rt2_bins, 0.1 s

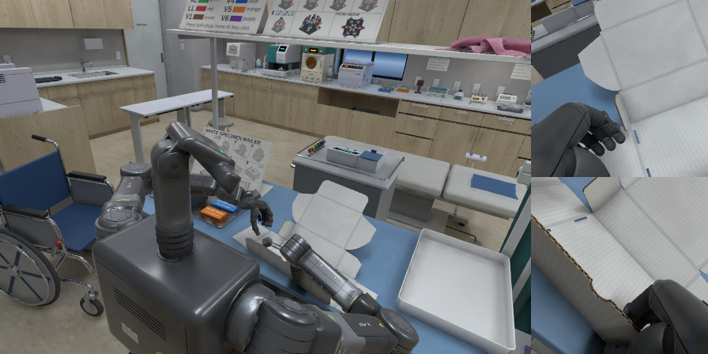R 434 -58 18, -5 0 -100, 100 8 -5, 0, tips 16 36 123, 21 50 125, 4 47 122, -11 44 119, -28 49 110. L 486 124 120, -2 -31 -95, -100 6 0, 50, tips 15 -14 125, 21 -80 125, 4 -79 126, -12 -80 122, -27 -81 110. Base. Camera -287 -373 788, 75 48 -45, 56 -83 4

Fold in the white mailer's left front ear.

0 128 128 128 128 128 128 255 128 128 128 128 128 128 128 128 128 128 128 128 128 128 128 115 137 127 134 131 121 122 128 128 128 128 128 128 128 128 128 128 128 128 128 128 128 128 128 128
